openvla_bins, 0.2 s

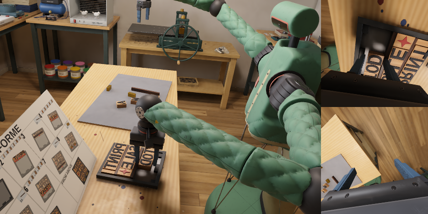R -113 -571 1754, -8 87 48, 39 -42 82, 110. L -50 186 940, -7 87 48, -98 -15 11, 53. Base. Camera 652, 8 -87 -48

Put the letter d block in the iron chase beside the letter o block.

128 128 128 128 128 128 255 128 128 128 128 128 128 136 128 128 128
